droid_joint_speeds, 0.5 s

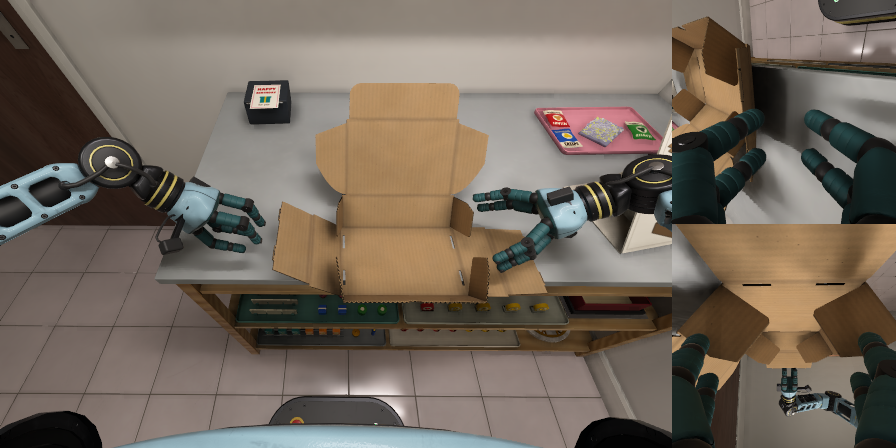R joints 30 76 -41 92 -45 74 -2, 430 -283 895, 0 83 -56, -100 0 0, 112, tips 19 -66 131, 19 66 131, -19 66 131, -19 -65 131. L joints 55 71 -64 115 -68 63 121, 413 161 899, -2 -66 -75, 1 75 -67, 30, tips 18 23 131, 19 -23 131, -19 -23 131, -19 23 131. Torso joints 652. Base. Head 1 55. Camera 124 1 1342, 58 1 -82, 1 -100 0

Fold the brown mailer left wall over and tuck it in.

[-0.06, -0.10, -0.02, 0.07, 0.04, -0.13, 0.00, 0.00, 0.000, 0.000, 0.000, 0.000, 0.000, 0.000, 0.000, 0.000, 0.000, 0.000, 0.000, 0.000, -0.22, -0.15, -0.02, -0.13, 0.23, -0.24, -0.35, 0.73, 0.000, 0.000, 0.000, 0.000, 0.000, 0.000, 0.000, 0.000, 0.000, 0.000, 0.000, 0.000, 0.000, 0.000, 0.000, 0.000, 0.00, 0.00]
